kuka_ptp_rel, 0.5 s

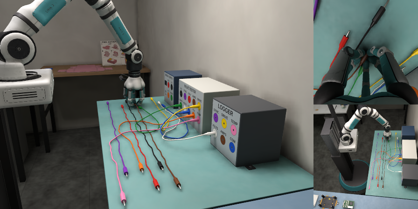R joints -21 39 106 10 32 37, 545 213 19, 1 10 -99, 91 -41 -3, 18, tips 0 -16 146, 17 -5 146, 10 13 146, -10 16 146, -19 -7 146. Torso joints 666. Base. Camera 217 -1003 393, 33 90 -29, 94 -35 -1

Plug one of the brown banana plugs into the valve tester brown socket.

PTP_REL {A1 -0.01, A2 -0.21, A3 0.04, A4 -0.05, A5 0.15, A6 0.07}
GRIP(13.9)
SET_thumb({thumb_x 0.0, thumb_y 1.3, thumb_z -0.2})
SET_index({index_x -1.5, index_y 0.7, index_z -0.9})
SET_middle({middle_x -0.9, middle_y -0.9, middle_z -0.2})
SET_ring({ring_x 0.2, ring_y -1.1, ring_z -0.9})
SET_little({little_x 0.9, little_y 0.1, little_z -0.1})
